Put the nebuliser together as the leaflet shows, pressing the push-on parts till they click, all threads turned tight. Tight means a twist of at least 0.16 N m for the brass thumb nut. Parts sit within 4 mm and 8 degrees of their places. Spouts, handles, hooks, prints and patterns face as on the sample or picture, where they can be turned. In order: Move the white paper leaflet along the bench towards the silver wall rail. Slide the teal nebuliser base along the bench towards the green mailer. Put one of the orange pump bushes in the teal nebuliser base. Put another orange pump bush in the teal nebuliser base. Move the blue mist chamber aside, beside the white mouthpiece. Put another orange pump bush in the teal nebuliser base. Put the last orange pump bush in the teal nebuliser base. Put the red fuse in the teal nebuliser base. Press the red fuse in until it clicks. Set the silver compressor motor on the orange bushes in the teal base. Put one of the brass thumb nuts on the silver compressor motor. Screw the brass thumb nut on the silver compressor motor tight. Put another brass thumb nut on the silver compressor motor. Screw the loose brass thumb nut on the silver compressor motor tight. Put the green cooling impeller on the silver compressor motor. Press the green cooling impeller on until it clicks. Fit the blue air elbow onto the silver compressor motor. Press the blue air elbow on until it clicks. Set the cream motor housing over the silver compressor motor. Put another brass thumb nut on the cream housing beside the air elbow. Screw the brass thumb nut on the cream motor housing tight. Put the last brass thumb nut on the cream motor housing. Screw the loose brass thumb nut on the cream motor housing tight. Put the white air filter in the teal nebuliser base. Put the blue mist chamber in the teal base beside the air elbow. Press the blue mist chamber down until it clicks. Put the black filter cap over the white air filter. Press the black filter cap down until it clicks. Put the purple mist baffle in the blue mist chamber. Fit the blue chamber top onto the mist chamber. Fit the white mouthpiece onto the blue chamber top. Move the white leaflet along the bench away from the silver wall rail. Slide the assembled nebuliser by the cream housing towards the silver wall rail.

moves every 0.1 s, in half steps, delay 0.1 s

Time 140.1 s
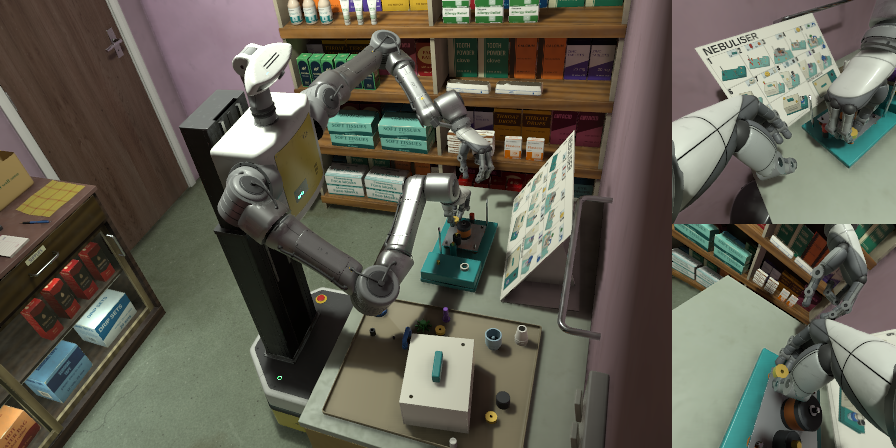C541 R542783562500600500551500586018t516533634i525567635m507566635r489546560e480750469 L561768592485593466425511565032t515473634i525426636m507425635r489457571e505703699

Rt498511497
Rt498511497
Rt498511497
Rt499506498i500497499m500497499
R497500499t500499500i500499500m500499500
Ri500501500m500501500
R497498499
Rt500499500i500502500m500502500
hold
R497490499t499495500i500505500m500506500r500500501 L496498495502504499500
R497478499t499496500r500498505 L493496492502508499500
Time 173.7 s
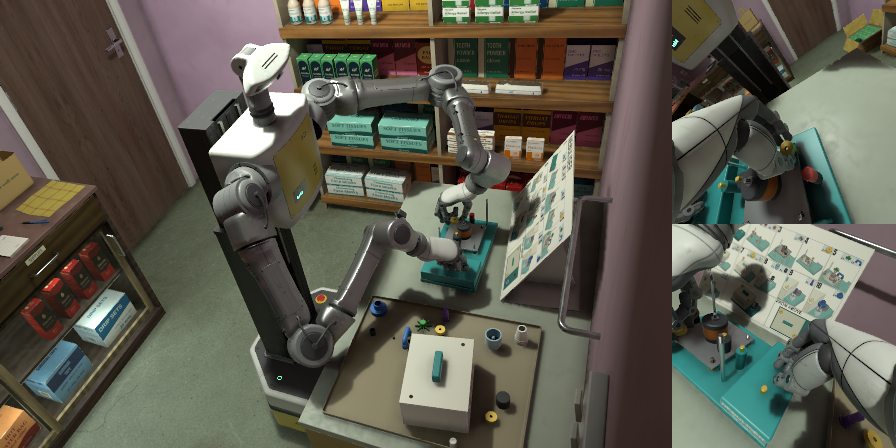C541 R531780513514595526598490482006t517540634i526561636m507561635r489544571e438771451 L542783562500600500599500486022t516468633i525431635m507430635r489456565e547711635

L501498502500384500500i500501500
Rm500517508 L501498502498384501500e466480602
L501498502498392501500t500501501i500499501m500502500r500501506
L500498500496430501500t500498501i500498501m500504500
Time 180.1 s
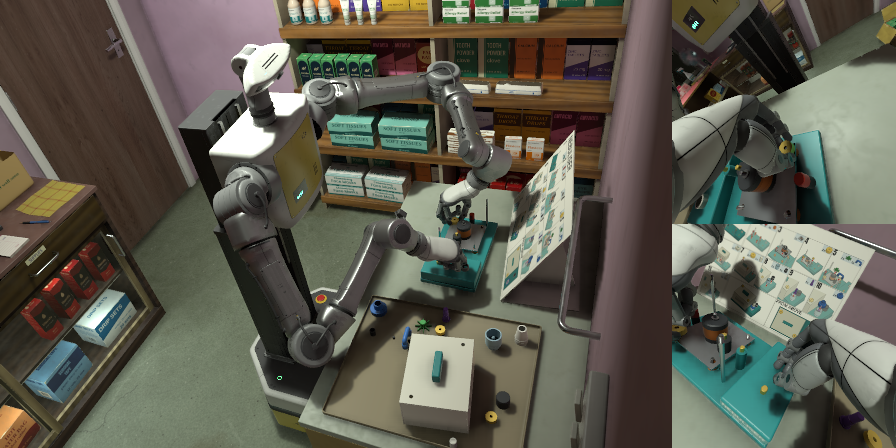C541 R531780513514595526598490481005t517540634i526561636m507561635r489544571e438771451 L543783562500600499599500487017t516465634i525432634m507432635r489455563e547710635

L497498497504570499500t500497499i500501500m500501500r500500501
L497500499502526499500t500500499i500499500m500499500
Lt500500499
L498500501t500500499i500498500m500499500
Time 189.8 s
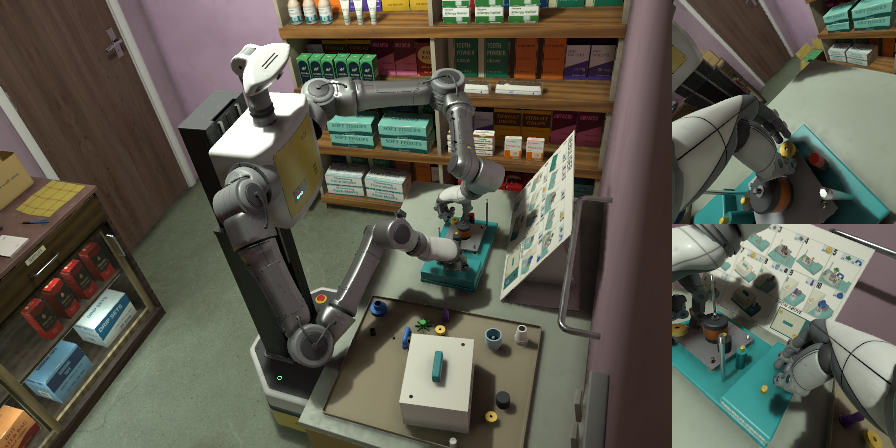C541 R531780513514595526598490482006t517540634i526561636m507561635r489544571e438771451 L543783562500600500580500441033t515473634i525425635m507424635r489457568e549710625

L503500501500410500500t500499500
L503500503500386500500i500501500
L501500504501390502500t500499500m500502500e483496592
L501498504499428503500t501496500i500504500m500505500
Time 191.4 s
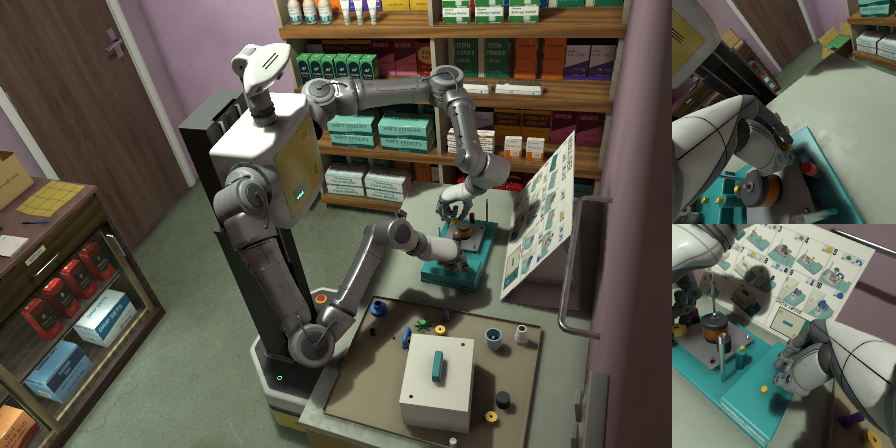C541 R531780513514596526598491481005t517540634i526561636m507561635r489544571e438771451 L544783563500600499588499453011t517462633i524438634m504431635r489456566e548710630

Lt500501500i501498500m501500500r500500502
Lm501500499
Rm500517508 L494500496500500500500t500502500i500497500m500501499
L496500495t500502500m500500499
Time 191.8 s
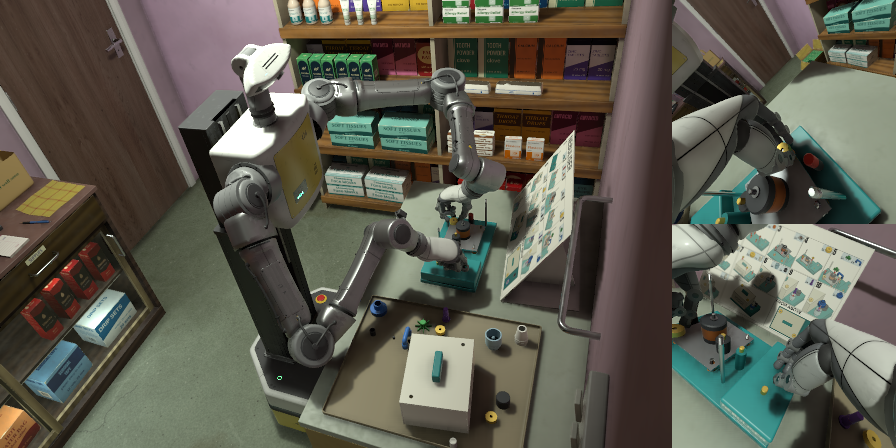C541 R531780513514596526598491481005t517540634i526561636m507561635r489544571e438771451 L543783563500600500580500441014t516463633i525437634m505428636r489456567e549710625

Lt499504500i500496500m501499499
Rm501517508 Lt499505500i500496501m500497500
Lt499505500
L500500500500494500500t500502500i500498500
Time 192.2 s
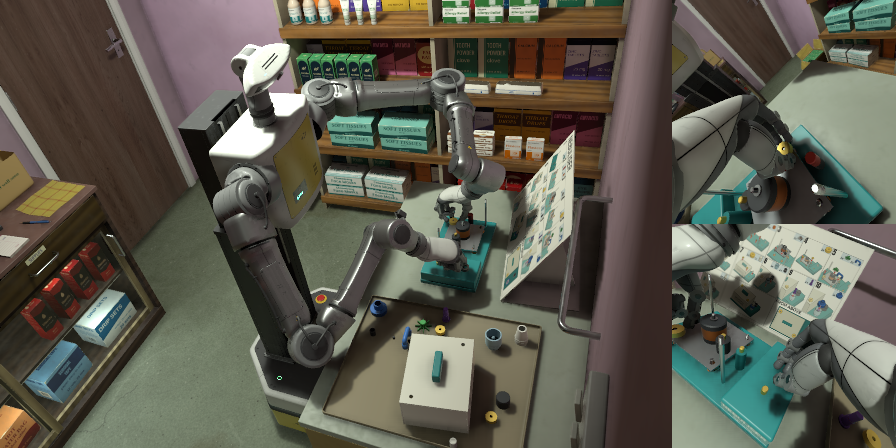C541 R531780513514595526598490481006t517540634i526561636m507561635r489544571e438771451 L543783562500600500581500441022t516468633i525432634m505426635r489456567e549710625

L499500498500464500500t500502501i500496501m501500500r500500502e499496515
L497500499500432500500t500502501m502501500r500500503
L497498499500414500500i500496501r500500503
L497500499498416501500t500499500i500501500m501501500r500500502
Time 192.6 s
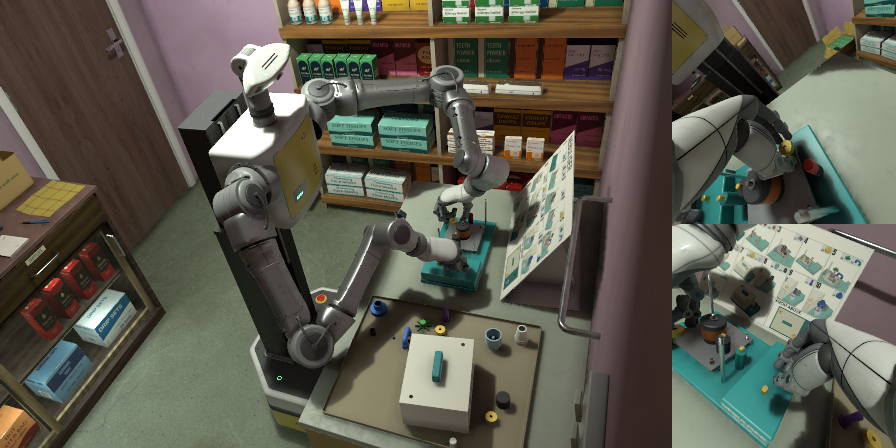C541 R531780513514595526598490481006t517540634i526561636m507561635r489544571e438771451 L542783562500600500592500461027t515470634i525429635m506425635r489457569e548710629

L497500499498444501500t501496500i500505500m500504500
Li500505500m500508500r500500501
L497500497t501496500i500505500m500505500
L499500496500502500500i500499500m500505500
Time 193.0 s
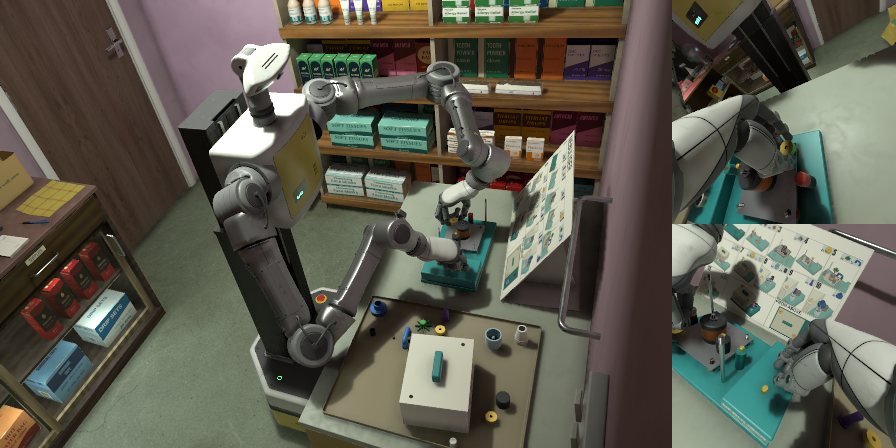C541 R531780513514595526598490481006t517540634i526561636m507562635r489544571e438771451 L542783562500600500600500500020t516468634i525431636m507431636r489457571e547710638

L499500496t500501500i500501500m500501500
Rm500516507 L497500497500506500500t501485495i499508497m500508496r500500498
L497500497500526500500t503471488i498517494m499514493r500500497e505494475
Rm500515507 L499500496500546500500t503469487m499514493r500500497
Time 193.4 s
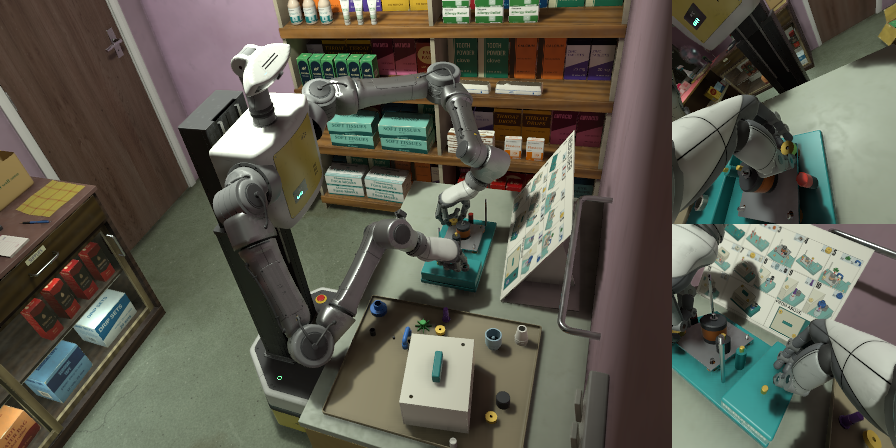C541 R531780513514595526598490481006t517540634i526561636m507562635r489544571e438771451 L542783562500600500600500498018t516467634i526432635m507433635r489457571e547710637

L499498496500558500500t504466485i497517493m499514493r500500497
L497498497500560500500t504463483i496520492m500515493r500500497
L497498499500562500500t504463482i496522491m500515493r500500497
L498498501502558499500t503472488i497518494m500509496
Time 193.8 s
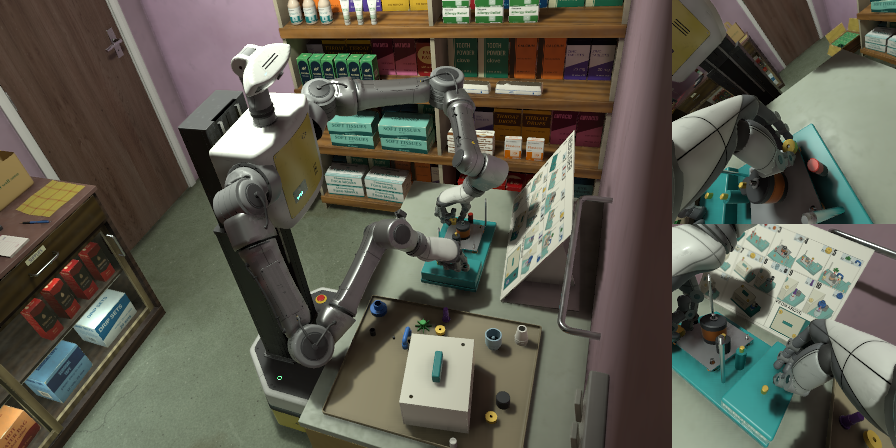C541 R531780513514595526598490482006t517540634i526561636m507562635r489544571e438771451 L541783561500600499591500458012t516464633i526432635m506438633r489456566e548710629

L501498502502536499500t501490497i499506498m500502499r500500501
Lt500501500i501500500m500497501r500500502
Lm500497500
Rm500514507 L501500502500498500500t500501500i501500500m500497500e501492497
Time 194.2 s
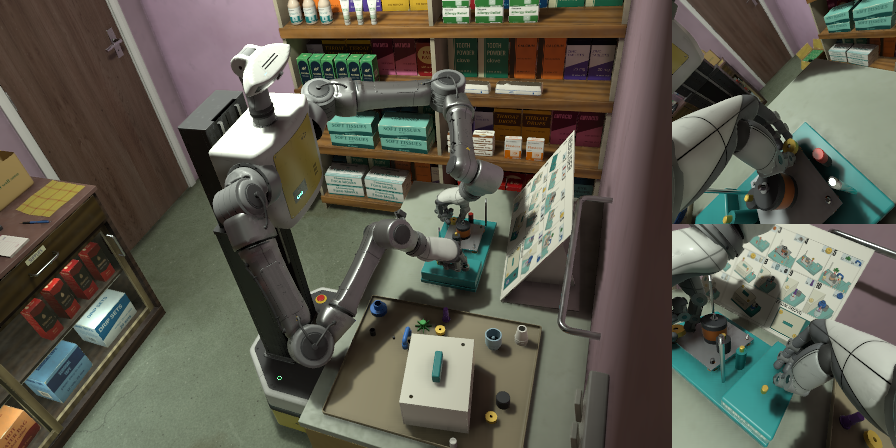C541 R531780513514595526598490482006t517540634i526561636m507562635r489544571e438771451 L541783561500600500580500440016t516466633i526430636m506437634r489457567e549711624

Le501492497
Lt500502499i499497499m500496500
Lt500503499i499496499m500496500
hold
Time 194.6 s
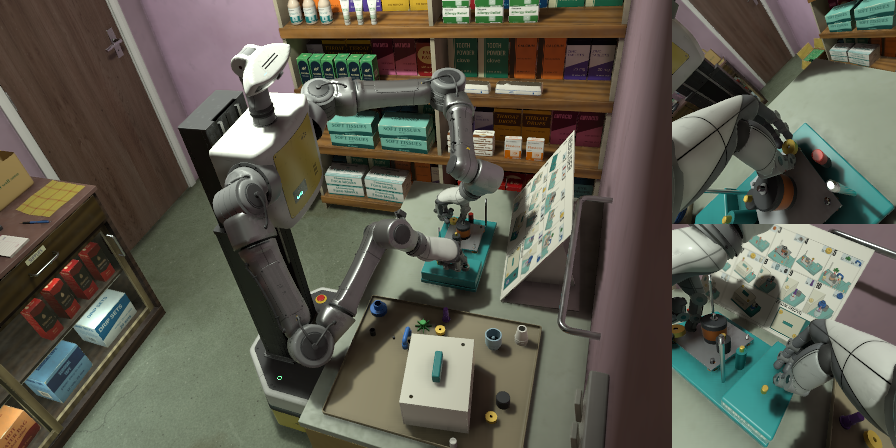C541 R531780513515595526598490482006t517540634i526561636m507562635r489544571e438771451 L541783561500600500581500441020t516468633i526429635m506433633r489456567e549709624

R498524501t500498500i500502499m500515506 L500496500t500503501m500496501r500500501
R498512501t499495500i500505500m500520506 L500484500t499503501m500495501r500500503
R497498499t499492500i500509500m500524505 L500470500m501495501r500500503
R499484496t498490500i500511500m500529504 L501466502502492499500t500502501i500500501m501497501r500500503
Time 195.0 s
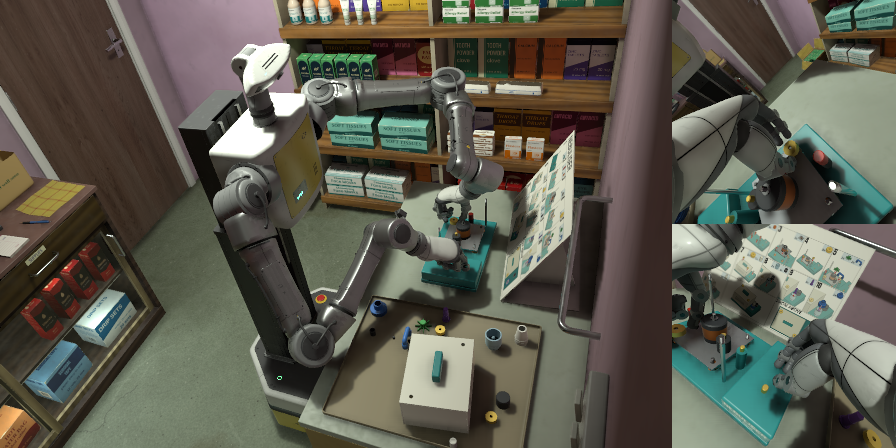C541 R531780513513596526598491481012t516537634i526564635m507565636r489544571e438771451 L541781561500600500581500441028t515472633i526426635m506428634r489457569e549709624

R497474493499498503500t498489500i500511500m499527501 L502468506502484499500
R497472475494494502500m499521499 L503474507502476499500
R496478455491488503500m500511498 L502478512504470500500m500499500
R494484427487484505500t500499500m501488497e483444438 L505482513504464500500
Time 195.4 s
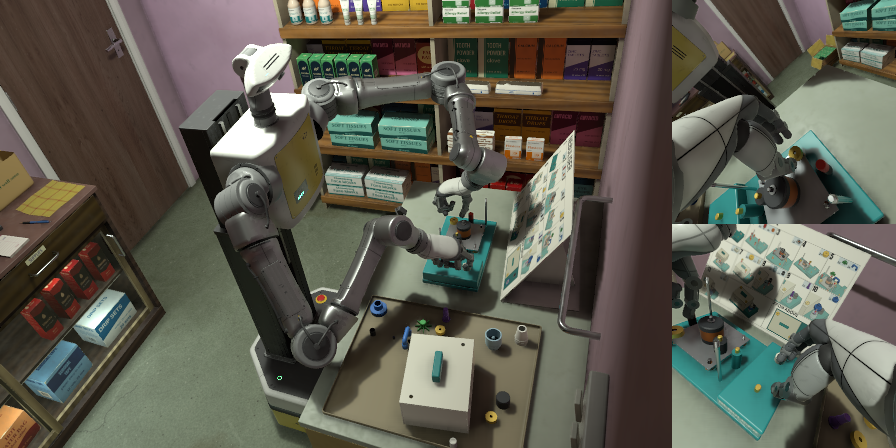C541 R531776509511596524598493484045t514525634i526576635m506596638r489544571e440768449 L542775562501600501587500452031t515473634i526426636m507426635r489457571e549705627

R493492411483480506500m501482498e472434429 L505484513504462500500
R490496399481476505500m500484498 L507486514504460500500
R491500395480474503500m500492499 L507488514506460500500
R490506393478476504500 L507490514504460500500
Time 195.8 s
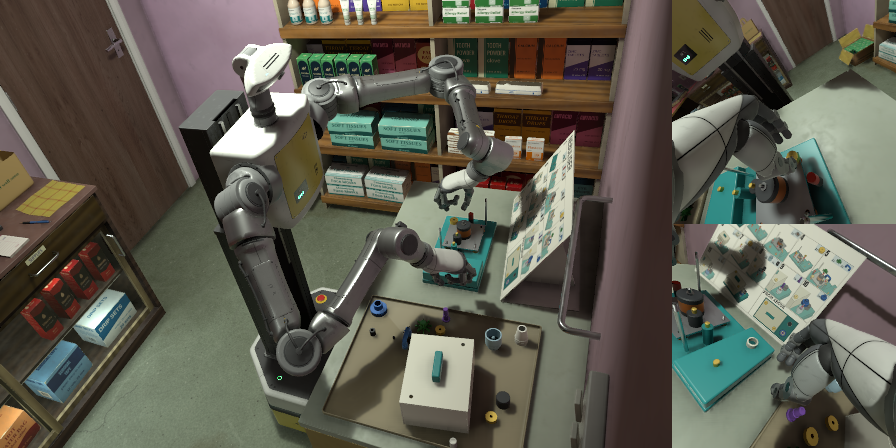C541 R529774493505599515600495498038t514525634i526577636m507580636r489544571e435756435 L544772565500600504596501473032t515473634i526426636m507425635r489457571e548703633

R491512395477476502500 L507490514504460500500
R490516397479476501500 L507490514504460500500e494490530
R489520402481478501500 L507490514505460502500e494488530
R490524416483482500500 L507492514505460502500e493492533
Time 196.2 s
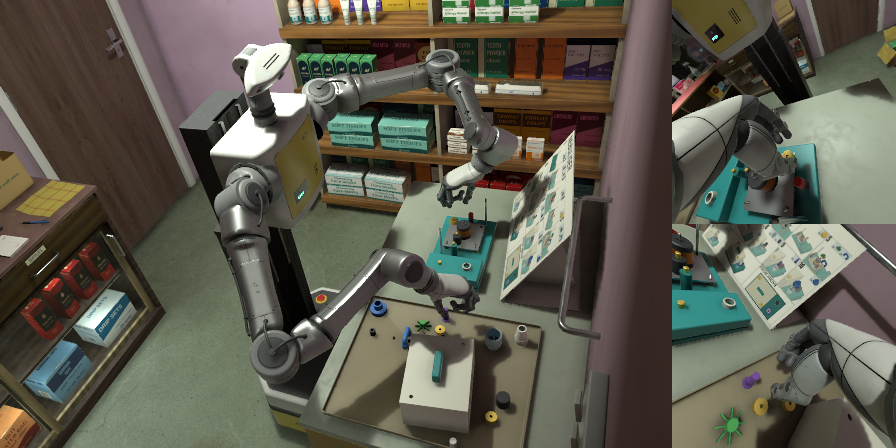C541 R527777468502600499598498518036t514525634i526577636m507577635r489544571e425743425 L546770568497600508600502506032t515473634i526426636m507425635r489457571e547701640

R493528436485486499500 L508492516503460503500e492492535
R496530461491490499500 L508494516503460503500
R497528482496494500500 L508494516503460503500
R498518494 L508494516503460503500
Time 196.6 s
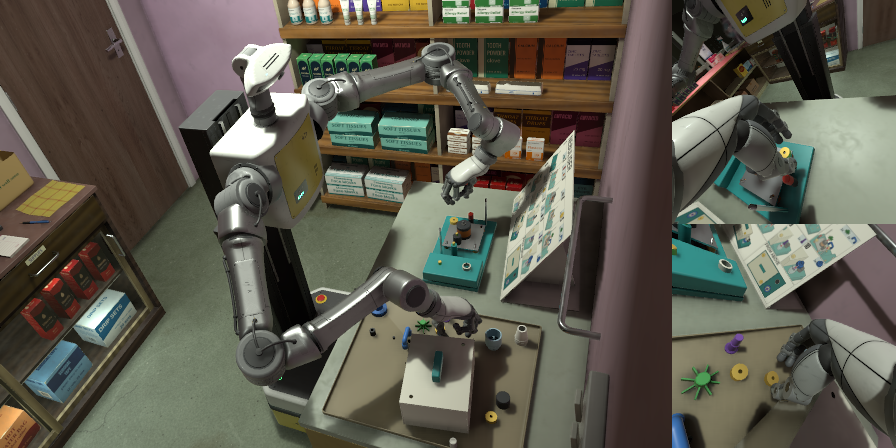C541 R526782457502600491596500527036t514525634i526577636m507577635r489544571e419739422 L547769570493599510595503530032t515473634i526426636m507425635r489457571e545699647

L508494516503460503500
L508494516503460503500
L508494516503460503500
L508494516501460504500
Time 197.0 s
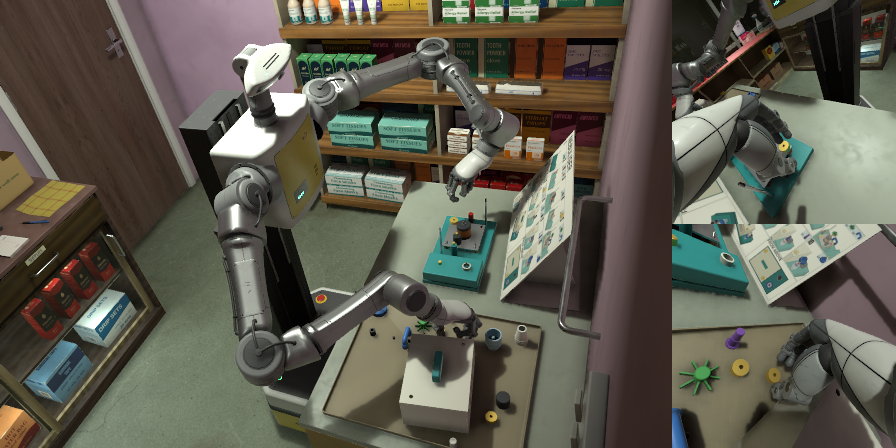C541 R526785456503600491596500528036t514525634i526577636m507577635r489544571e418739422 L549768573488599510583504556032t515473634i526426636m507425635r489457571e542697655

L507494514502460506500e484486532
L508494516502460506500
L508496516501460504500
L508496516501460504500
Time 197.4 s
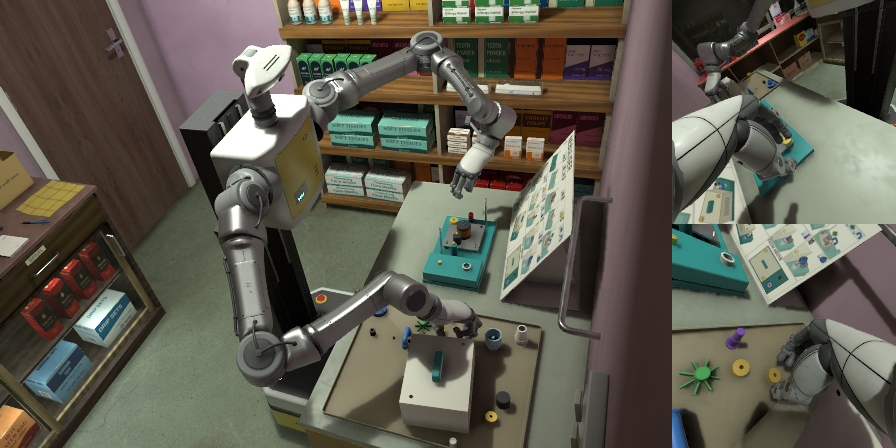C541 R526785456503600491596500528036t514525634i526577636m507577635r489544571e419740422 L551767576482598507560505580032t515473634i526426636m507425635r489457571e539695663

L506496517500460504500
L508496516500460504500
L508496516500460504500
L506496517500460504500
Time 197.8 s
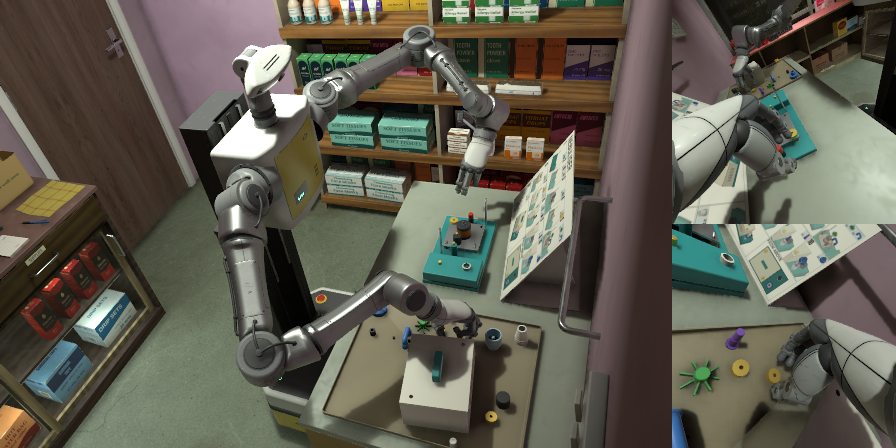C541 R526785456503600491596500528036t514525634i526577636m507577635r489544571e419740422 L553766579478597502535506593032t515473634i526426636m507425635r489457571e534693671

L506498517500460504500e477480530
L506498517500460504500
L508496516500460504500
L506498517498460505500
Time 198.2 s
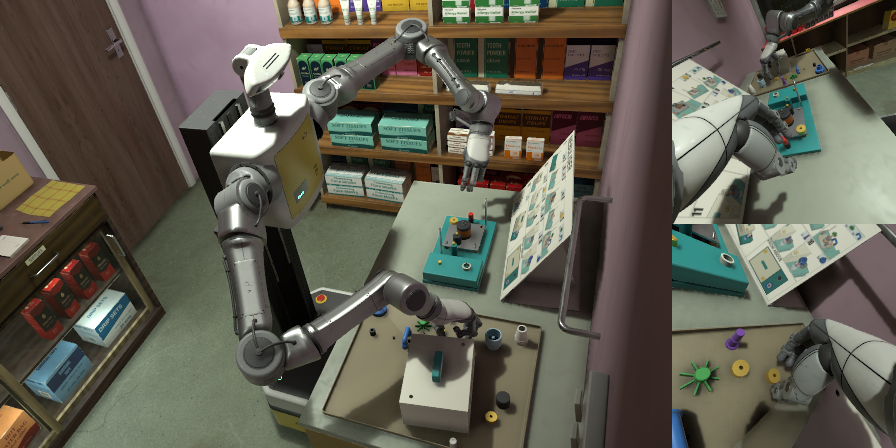C541 R526785456503600491596500528036t514525634i526577636m507577635r489544571e419739422 L554766582475597495511507599032t515473634i526426636m507425635r489457571e528689677

L506498517497462503500
L506500517497462503500
L506498517497460503500
L506498517498458505500
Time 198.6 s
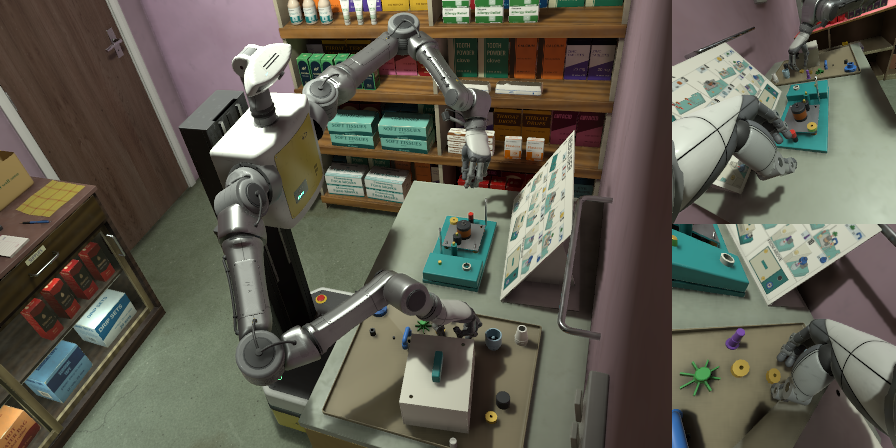C541 R526785456503600491596500528036t514525634i526577636m507577635r489544571e419740422 L556766585474596486479509597032t515473634i526426636m507425635r489457571e523686684

L506500517497460503500
L506500517497460503500
L504500518497460503500
L504502516497460503500
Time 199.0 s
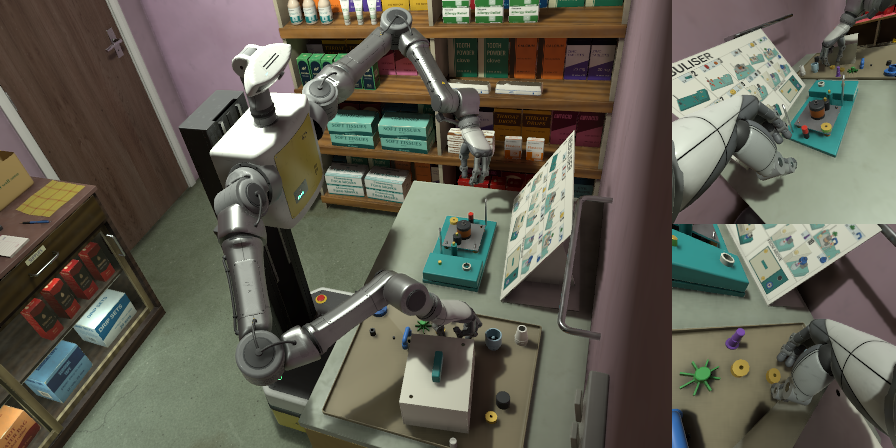C541 R526785456503600491596500528036t514525634i526577636m507577635r489544571e419740422 L558766588477594477452509587032t515473634i526426636m507425635r489457571e517682688

L501504515496460501500
L501504515496464501500
L500506513496468501500
L503508509496474501500
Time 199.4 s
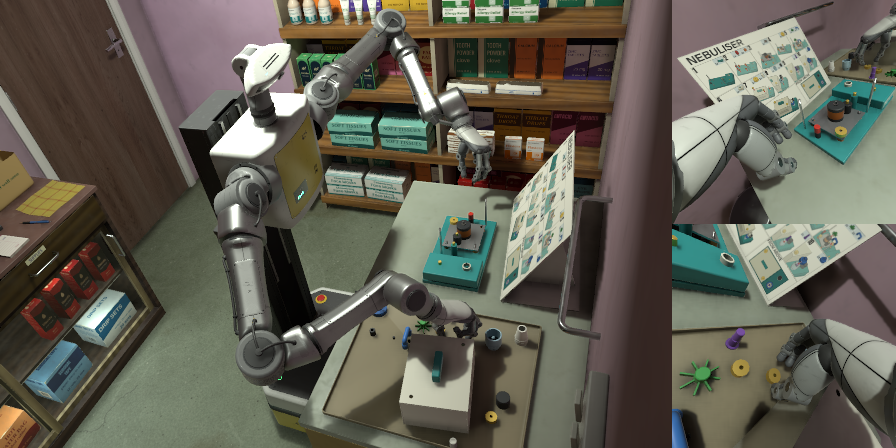C541 R526785456503600491596500528036t514525634i526577636m507577635r489544571e419740422 L559767591482594470431510571032t515473634i526426636m507425635r489457571e511685694

L503510507496482500500
L501506504497490499500
hold
hold
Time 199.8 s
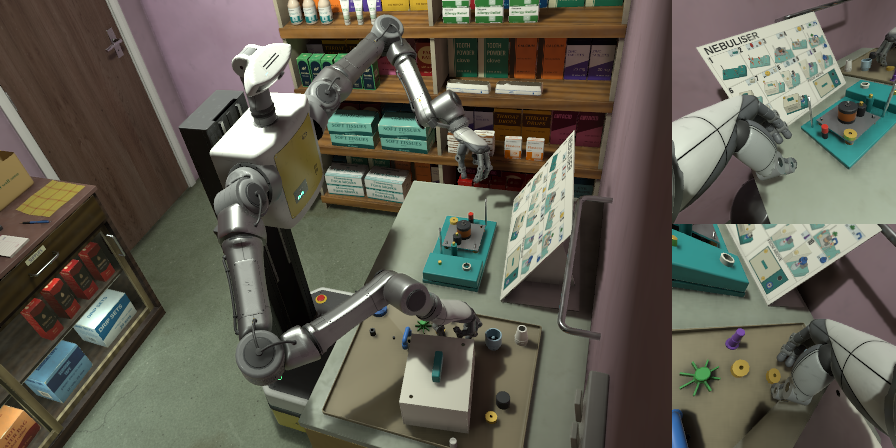C541 R526785456503600491596500528036t514525634i526577636m507577635r489544571e419740422 L560768592485593466423511563032t515473634i526426636m507425635r489457571e509690697

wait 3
R498500501 L496498501
hold
hold
R498498501 L496498500
hold
R498500501
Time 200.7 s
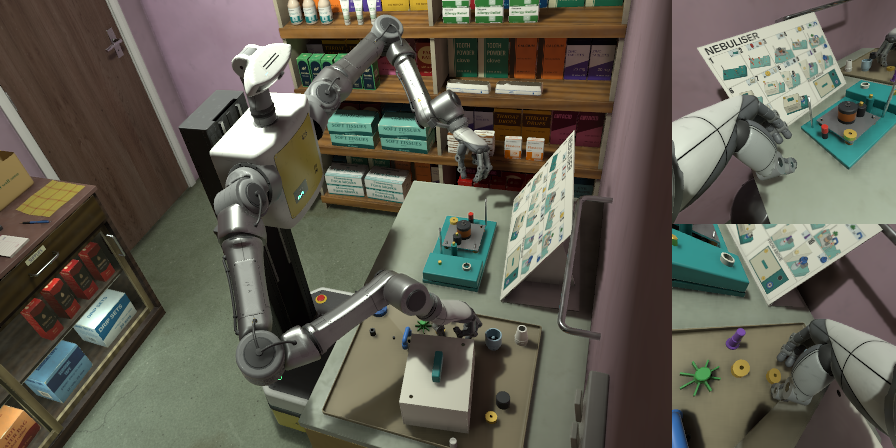C541 R526785456503600491596500528036t514525634i526577636m507577635r489544571e419740422 L559768592486593466423511563032t515473634i526426636m507425635r489457571e508690697

R498510501
R500522500499502498500t500501500i500498500m500498500
R500526500t501505500i500494500m500494500
R498520501t501508500i500491500m500491500
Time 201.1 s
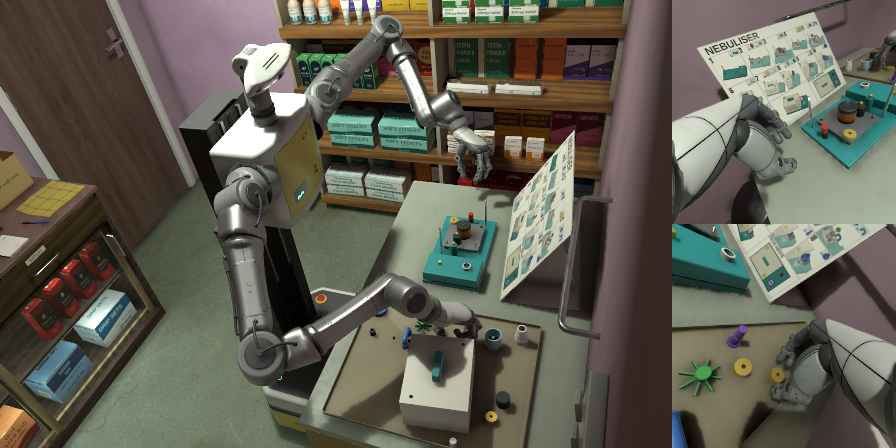C541 R527787456503599490596500527036t514525634i526577636m507577635r489544571e418741423 L559768592486593466423511563032t515473634i526426636m507425635r489457571e508690697

R498510501t501505500i500494500m500495500
R498504501t501504500i500495500m500494500 L498498501
R498500501500498500500t501504500i500497500
Rt500502500i500499500m500499500
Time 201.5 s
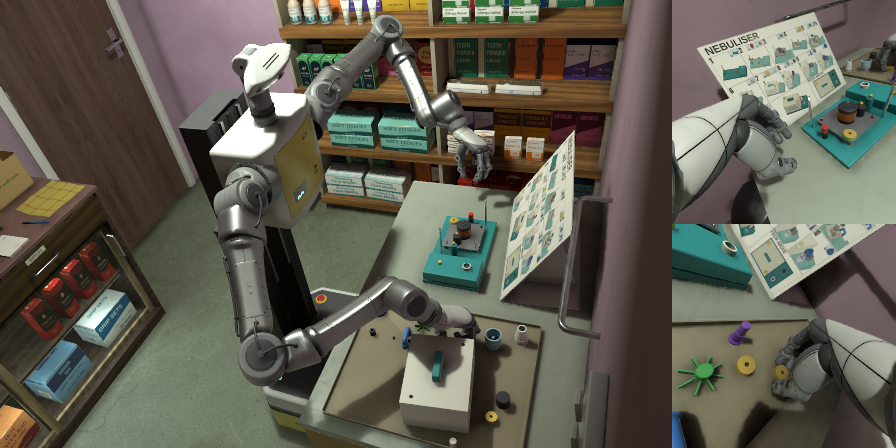C541 R527790456503599490596499527021t515531634i526568636m507568636r489544571e418743424 L559768592486593466423511563032t515473634i526426636m507425635r489457571e508690697

Rt500504499i500498499m500499499r500500499
Rt501509497i499495498m500496498r500500497
R498496501t501512496i499493498m500494497
R499484503t500509497i499495498m500495498r500500497
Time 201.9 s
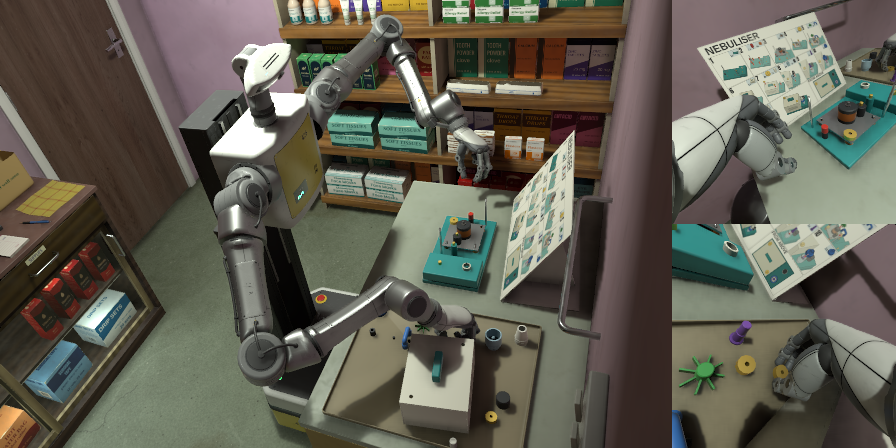C541 R527790456503599490596500528019t516533634i526567635m507568635r489544570e418743424 L559768592486593466423511563032t515473634i526426636m507425635r489457571e508690697

R501470508t500507499i499495499r500500497
R508462527500496500500t500507499r500500497
R514458550500490500500t500508498r500500497
R522458575500486500500t500509498r500501497
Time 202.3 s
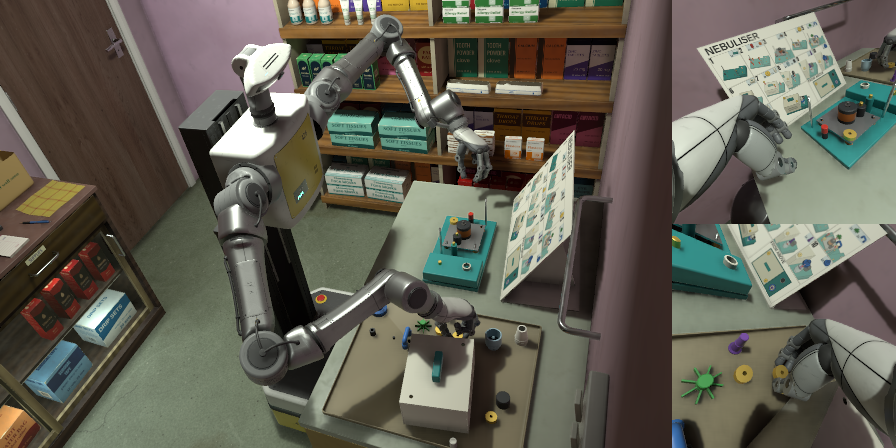C541 R527786458503599490596500529018t516532634i526567635m507567635r489544566e420741423 L559768592486593466423511563032t515473634i526426636m507425635r489457571e508690697

R527460590500484500500t500509498r500501497
R531464600500482500500t500509498r500501497
R533468605500480500500t500509498r500501497
R531474606500480500500t500509498
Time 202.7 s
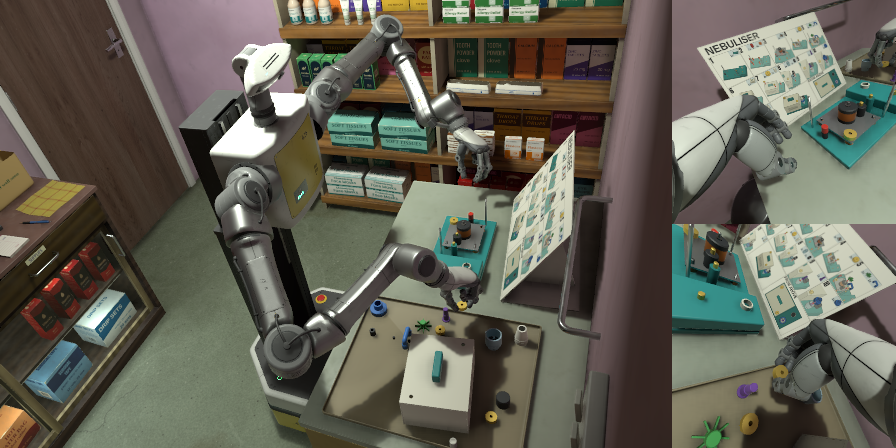C541 R534777478504599490591500541018t516533634i526567635m507567635r489545562e433742426 L559768592486593466423511563032t515473634i526426636m507425635r489457571e508690697

R532478608500482500500t500509498r500501499
R532480608502482499500t500509497r500501499
R533482607502480499500t500509497
R533486607502480499500t500509497m499497499
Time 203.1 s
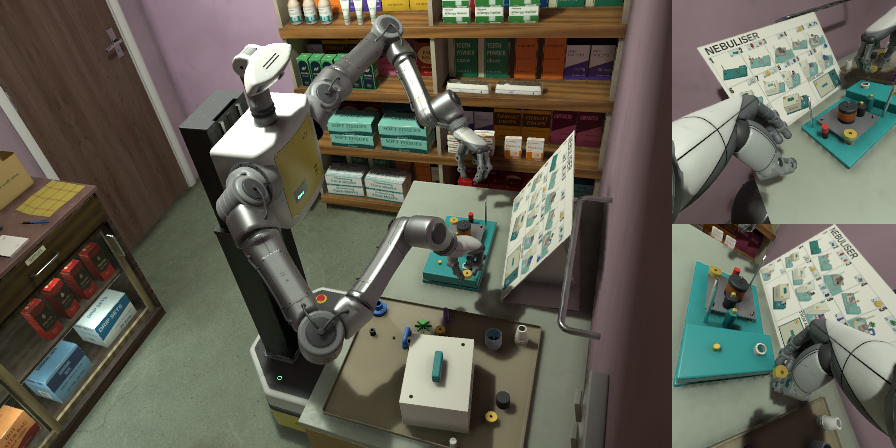C541 R540774498505599491586500551018t516533634i526567636m507567635r489546560e450743434 L559768592486593466423511563032t515473634i526426636m507425635r489457571e508690697

R532492608500480500500t500509498m499496499
R531498606500480500500t500510497i499494498
R529504600502482499500t500511497i499493498m500495498
R524514581502486499500t500512497
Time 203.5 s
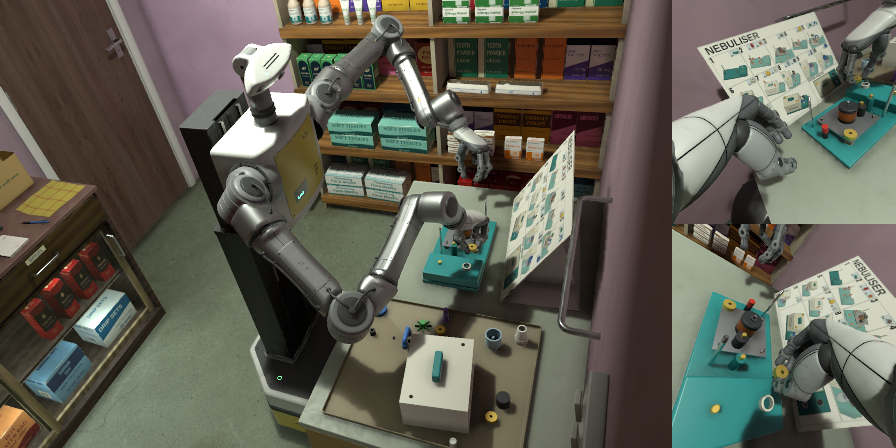C541 R548772522506599492577501564018t516533634i526567635m506567635r489546560e466744446 L560768592486593466423511563032t515473634i526426636m507425635r489457571e508690697

R517522562501488497500t500512497
R509526537t500512497m500495498
R504526518t500512497
R500516504502500499500t500508498i499495499m500497499
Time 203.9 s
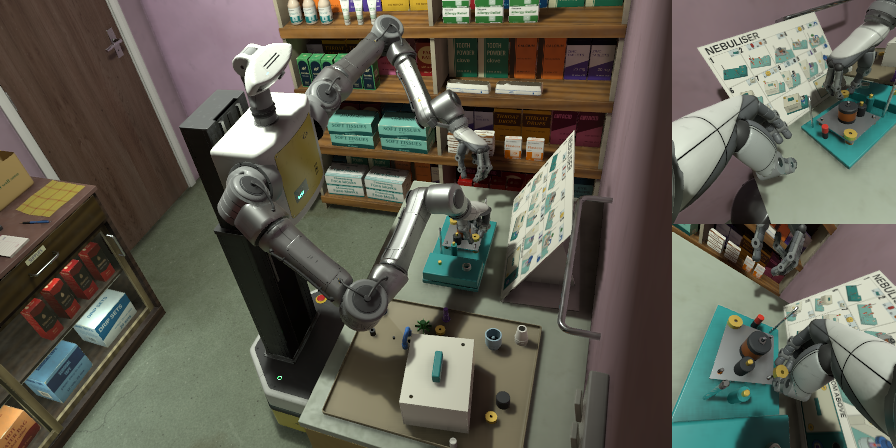C541 R552777534507599492572500569017t516533634i526566635m507566635r489546560e473746456 L560768592486593466423511563032t515473634i526426636m507425635r489457571e508690697

Rt500508498
Rt500508498
Rt499508498i499495498
Rt499508498
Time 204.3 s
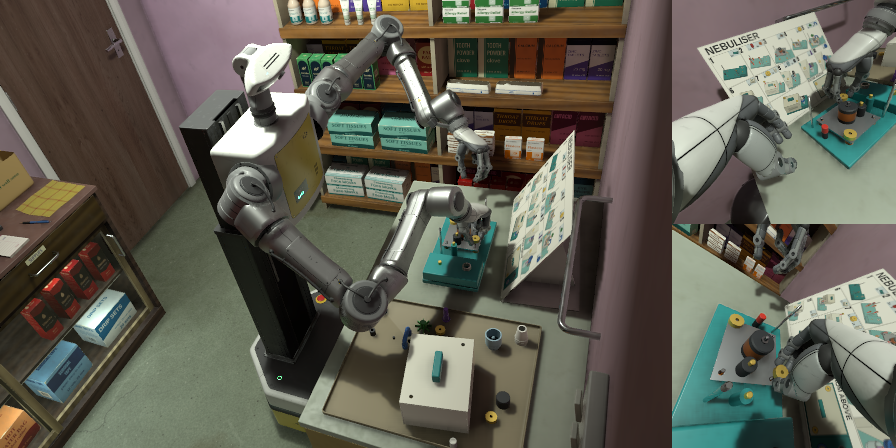C541 R552779534507600493572500569018t516533634i526567636m507567635r489546560e473747456 L559768592486593466423511563032t515473634i526426636m507425635r489457571e508690697

Rt499508498
R497498497t499508498
Rt499508498
Rt499508498
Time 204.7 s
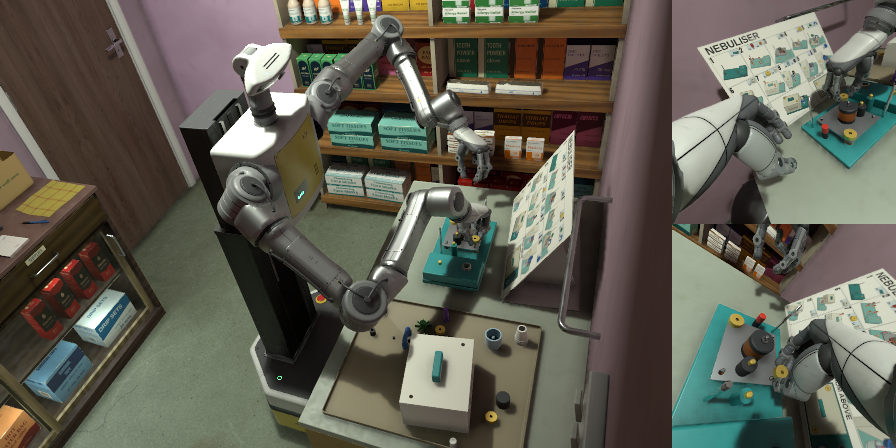C541 R552779534507600493572500569018t516533634i526567635m507567635r489546560e473747456 L560768592486593466423511563032t515473634i526426636m507425635r489457571e508690697

Rt499508498
Rt499508498
Rt499508498
R497500499t499508498
R497502497t499508498
R497506497t499508498
R497506497t499508498
R497506499t499508498
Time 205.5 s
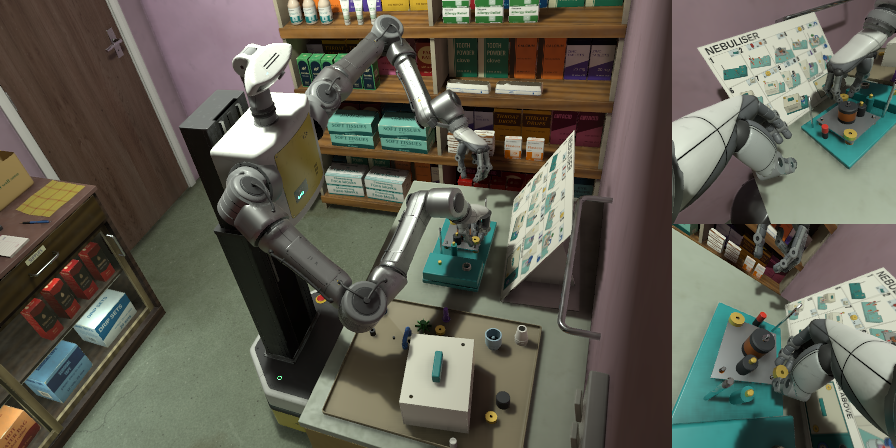C541 R552780534507600493572500569018t516533634i526567635m507567635r489546560e473748456 L560768592486593466423511563032t515473634i526426636m507425635r489457571e508690697

R497506499t499508498
R497506499t499508498
R497506499t499508498
R498506501t499508498
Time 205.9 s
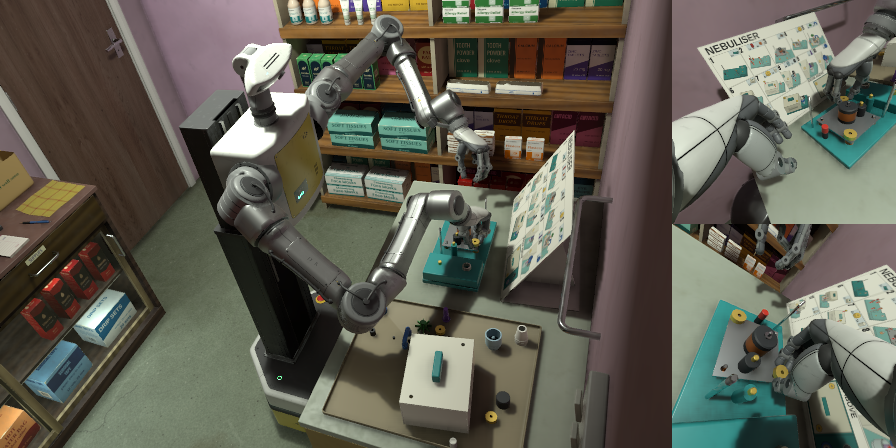C541 R552781534507600493572500569018t516533634i526567635m507567635r489546560e472749456 L560768592486593466423511563032t515473634i526426636m507425635r489457571e508690697

R498506501t499508498
R497504499t499508498
Rt499508498
Rt499509498
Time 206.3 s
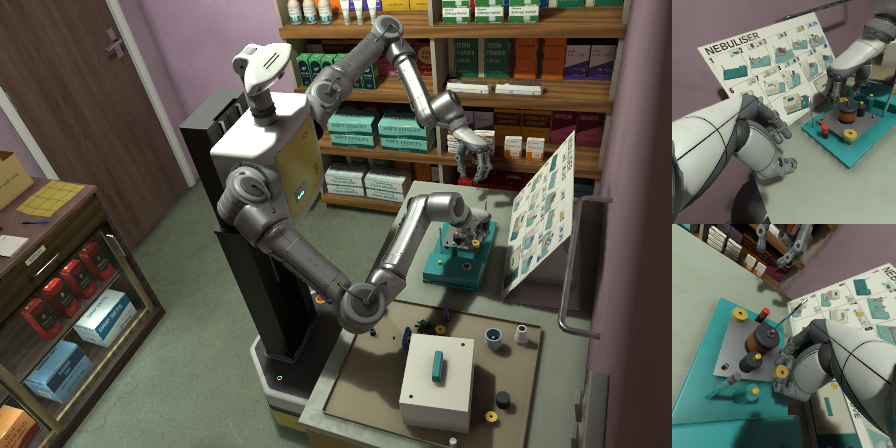C541 R552783534507600493572500569018t516533634i526566635m507567635r489546560e472749456 L559768592486593466423511563032t515473634i526426636m507425635r489457571e508690697

Rt499510497i499494499m500496499
Rt499512496i499494498m500495498
Rt499506498i499497499m500498499
Rt500499500i500500499m500500499
R497498499i500501500m500501500
Rt500499500m500501500
Rt500499500i500501500m500501500 L497490497
Rt500499500i500501500m500502500 L495474493500502500500
R497490499t499496500i500505500m500505500r500500501 L494460485502508499500
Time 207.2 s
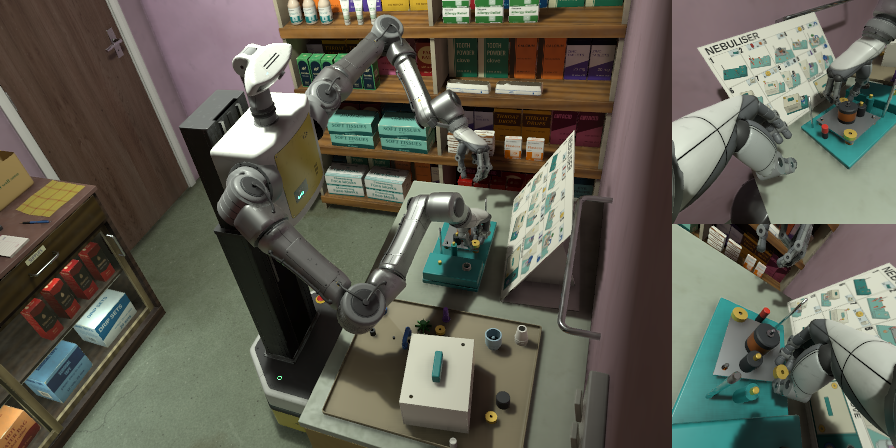C541 R552783534507600493572500569021t515531634i526568635m507568635r489546560e472749456 L560768592486593466423511563032t515473634i526426636m507425635r489457571e508690697

R497476499i500505500m500505500r500498505 L495456474506514498500
R497466497500502500500r500497507 L494460460507520497500
R496464495503504501500r500497507 L491468446509526495500
R489468489505512502500r500499506 L490480438511530494500
